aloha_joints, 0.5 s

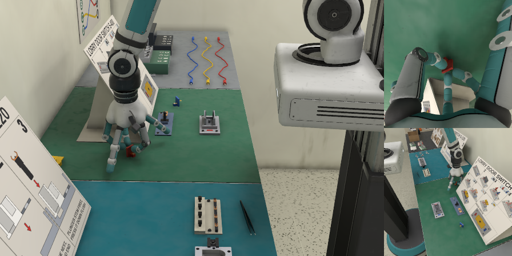R joints 3 46 113 -14 21 38, 527 -45 839, 1 -9 -100, 88 -47 5, 18, tips 0 -17 133, 111 -36 130, 10 14 132, -10 14 133, -113 -37 129. Torso joints 766. Camera 233 1071 1442, 10 -90 -43, -99 -12 1
[0.052, 0.796, 1.969, -0.240, 0.372, 0.663, 0.11, 0.000, -0.017, 0.133, 0.111, -0.036, 0.130, 0.010, 0.014, 0.132, -0.010, 0.014, 0.133, -0.113, -0.037, 0.129, 0.766]

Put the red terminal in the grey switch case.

[0.051, 0.797, 1.971, -0.241, 0.371, 0.663, 0.04, 0.000, -0.010, 0.132, 0.113, -0.037, 0.128, 0.007, 0.009, 0.132, -0.006, 0.008, 0.132, -0.113, -0.037, 0.130, 0.766]
